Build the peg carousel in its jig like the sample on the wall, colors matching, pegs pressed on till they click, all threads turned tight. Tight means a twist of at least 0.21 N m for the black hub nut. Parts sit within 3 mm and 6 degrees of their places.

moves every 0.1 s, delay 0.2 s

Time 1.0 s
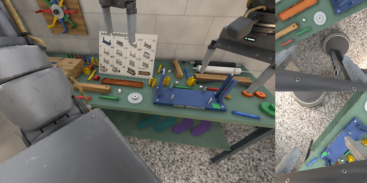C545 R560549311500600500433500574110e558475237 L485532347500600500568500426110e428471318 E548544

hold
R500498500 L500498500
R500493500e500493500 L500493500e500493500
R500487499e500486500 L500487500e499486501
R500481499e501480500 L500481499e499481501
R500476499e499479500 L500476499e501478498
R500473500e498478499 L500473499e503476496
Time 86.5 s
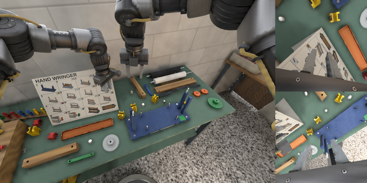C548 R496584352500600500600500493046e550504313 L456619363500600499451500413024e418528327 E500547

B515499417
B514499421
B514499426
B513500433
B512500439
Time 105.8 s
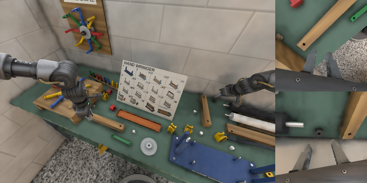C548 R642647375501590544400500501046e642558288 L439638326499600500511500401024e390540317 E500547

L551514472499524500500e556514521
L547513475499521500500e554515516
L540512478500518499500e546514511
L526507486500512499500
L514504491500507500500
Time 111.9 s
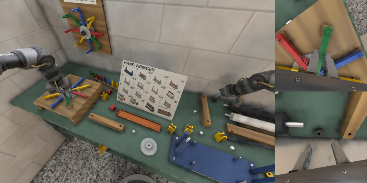C548 R641647375501590544400500501046e642559288 L388638363500600500409500459013e376542308 E500547

L501500500
hold
hold
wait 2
L499500500
L499502501
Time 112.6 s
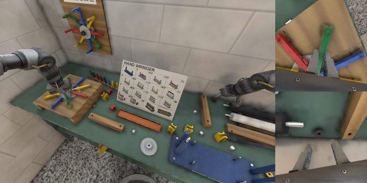C548 R642647375501590544400500501046e642558288 L389638363500600500409500460013e376542308 E500547

L500504501
L500505500
L500505500
L500506500
L500506499
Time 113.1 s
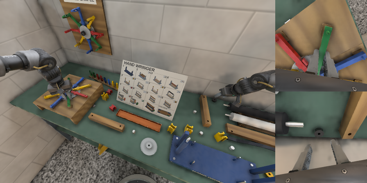C548 R641647375501590544400500501046e642558288 L388640363500600500409500459013e376544309 E500547

L500506499
L500504500
hold
L500500500
hold
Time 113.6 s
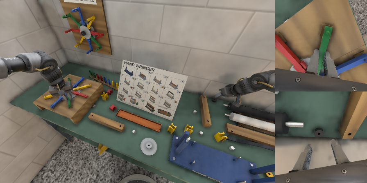C548 R641647375501590544400500501046e642558288 L388642363500600500409500460013e377545309 E500547

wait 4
L500500500500500500511
hold
hold
hold
L500496500
L500490500
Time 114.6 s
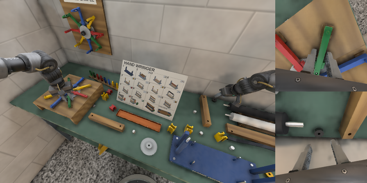C548 R641647375501590544400500501046e642558288 L388642363500600500409500459024e377545309 E500547

L503483498
L510479494
L521481489
L536489482
L547497476500499500500
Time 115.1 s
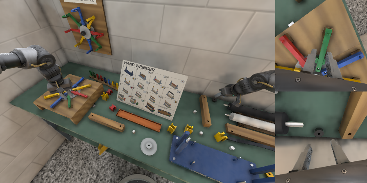C548 R642647375501590544400500501046e642559288 L393634361500600500409500459024e375540307 E500547

L554500472
L557500471499499500500e512498509
L557500472499498500500e518496513
L557500472
L558500471
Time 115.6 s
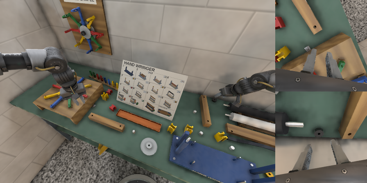C548 R642647375501590544400500501046e642558288 L421633347499600500410499457024e380538311 E500547

L558501470500499499500
L558501470500498499500
L557503471e545502521
L557506471499499500500
L558510471
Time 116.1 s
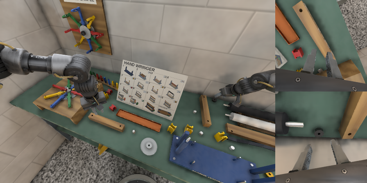C548 R642647375501590544400500501046e642558288 L452634331499600501410500456024e398540321 E500547

L558512471500499500500
L557513471500498499522
L556513471e561514507
L556513471500499500500e567503503
L557512471500499500500e571499497
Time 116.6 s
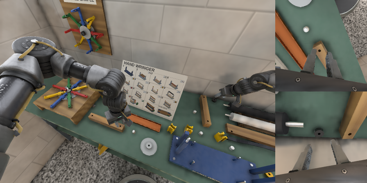C548 R641647375501590544400500501046e642558288 L482640316500600500412500453035e429546329 E500547

L556511472e564505493
L551512473500499500500
L542510478
L528507485500499499500
L515504492
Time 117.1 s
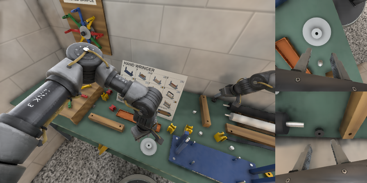C548 R641648375500590544400500501046e642559288 L508647302499600500412499452046e458549326 E500547

L506502497
hold
hold
hold
R501508506 L499508500
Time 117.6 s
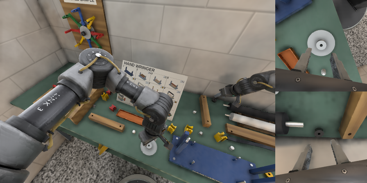C548 R641648375501590544400500501046e642559288 L515648299500600500413500451046e467552323 E500547

R502517511 L499517500
R502526511 L500525500
R501529509 L500528501
R501527504 L500526500
R500521501 L500520499
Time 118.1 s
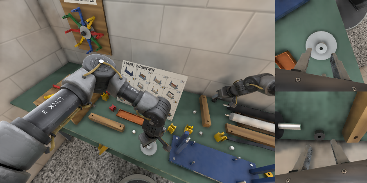C548 R642658379500590544400500501046e637565294 L515658299500600500413500451046e467560323 E500547

R500512500 L500512499
R500506499 L499506499
Le499504500
hold
L500500500
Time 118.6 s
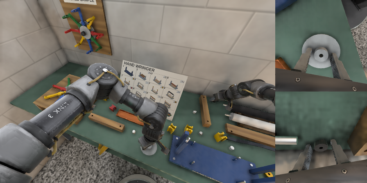C548 R642664380500590544400500501046e634570295 L515664299500600500413500451046e467565322 E500547

hold
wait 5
R500500499500500500460 L500500500500500500460
R500500499500500500460 L500500500500500500460
R500500500500500500460 L499500500500500500460
R500499500500500500465 L499500500500500500467
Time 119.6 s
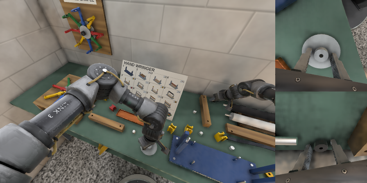C548 R642664379501590544400500501042e635570295 L515664299500600500413500451040e467565322 E500547

hold
hold
R500496500 L500496500
R500489500 L500490500
R498477499500499500500 L500479501
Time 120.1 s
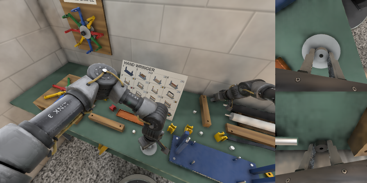C548 R643663379500590544400500501030e635569295 L515663299500600500413500451030e467565322 E500547

R494462497500497500500e512474491 L500466504500499500500
R484452493500494500500e515467487 L498457512500496500500
R473449487500489500500 L498453523500492500500
R462449483500484500500 L497452534500489500500e486455503
R455452480499480500500 L497454541500487500500e485452501
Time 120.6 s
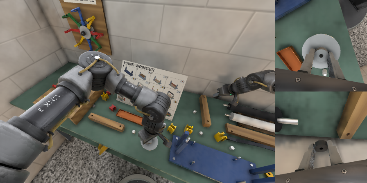C548 R636643377497590544400500492030e642556289 L514645305500600500416500446030e463551325 E500547

R451456478499478500500 L497457543500487500500e484461500
R448460476499477501500 L497459541500488500500e486470499
R445468475499476501500 L498465533500490500500e491477498
R443480474499475500500 L498476521500493500500e495481497
R442490472500475500500 L499487511e501485496
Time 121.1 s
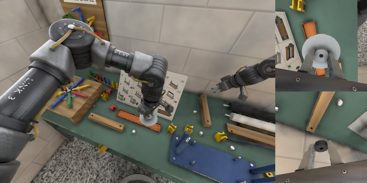C548 R613623366482590540409500458030e646547282 L513624324500600500429500430030e457534325 E500547

R442497472500475501500
R441499472499474501500
R442500472499474501500
R444501473499475500500e487495519
R448501475500477500500
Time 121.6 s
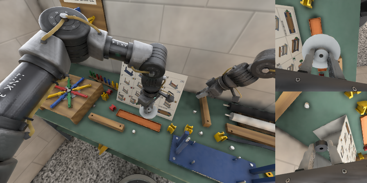C548 R580618350465590526441500419030e643544286 L513619328500600500432500427030e456528323 E500547

R459500479500482501500
R473499486500488501500
R486500492499494500500
R495500496499497500500
R499500499
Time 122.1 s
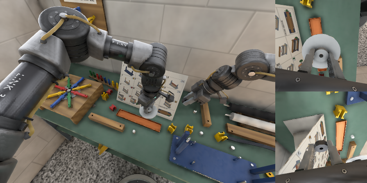C548 R561618341459590515466500406030e638542294 L513619328500600500432500427030e456527323 E500547

hold
hold
B499500503
B497500511
B494500523
R498499500 L498499499 B490500536
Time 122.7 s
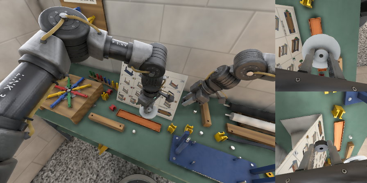C548 R561618340459590514467500406030e637542294 L513619328500600500431500427030e455527323 E500547

R497499500 B487499547
L497499499 B485499557
L498499500500499500500 B483499564
R499500500 B481499570
L500500499 B480499575
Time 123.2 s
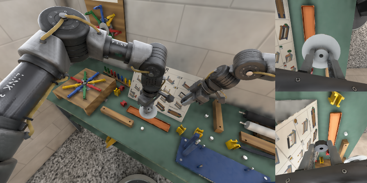C548 R561618341459590514467500406030e635542297 L513619328500600500432500427030e453527321 E500547

B479498578
B479498577
B480498573
B481499569
B483499563
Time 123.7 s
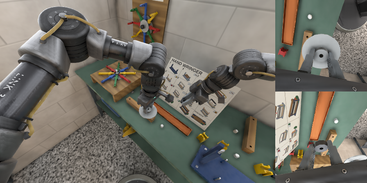C548 R561618341459590514467500406030e637542294 L512619328500600500432499427030e456527323 E500547

B484499558
B487499550
B490499538
R501500500 L501500500 B493499526
B496500514
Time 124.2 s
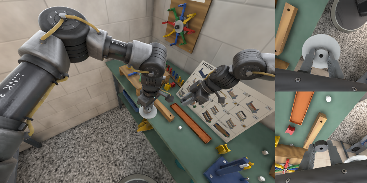C548 R561618341459590514467500406030e636542296 L512619328500600500432500427030e455528323 E500547

R503500499 L503500500 B502500506
B512500508
B524500517
B536501527
B546501535
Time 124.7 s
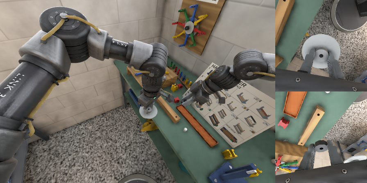C547 R561618341459590515467500406030e637542295 L513619329499600500432500427030e456528325 E500547

R497502505 L497502505 B554502540
B560502544
B563503545
B563503545
B561502543
